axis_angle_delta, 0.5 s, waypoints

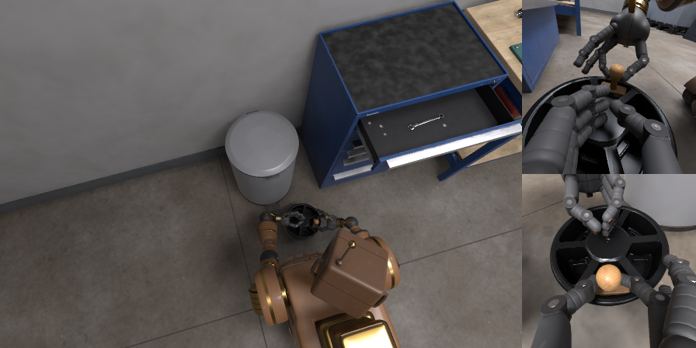R 381 -181 162, 35 66 -67, 88 -47 0, 17, tips 0 -18 144, 23 77 145, 0 17 146, -23 77 145. L 422 -87 169, -26 -92 -30, -97 25 6, 0, tips 0 10 145, 23 -8 147, 0 -8 146, -23 -8 147. Camera 101 205 1975, 36 -7 -93, -27 -96 -3

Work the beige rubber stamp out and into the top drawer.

right position: 0.9 1.6 0.1; rotation: 0.29 -0.08 0.95 0.4; gripper: 0.4; thumb: 0.0 3.0 -1.6; index: 0.0 0.0 0.0; middle: 0.0 -4.4 -2.8; ring: 0.0 0.1 0.0
left thumb: 0.0 0.0 0.0; index: 0.0 0.0 0.0; middle: 0.0 0.0 0.1; ring: 0.0 -0.1 0.0
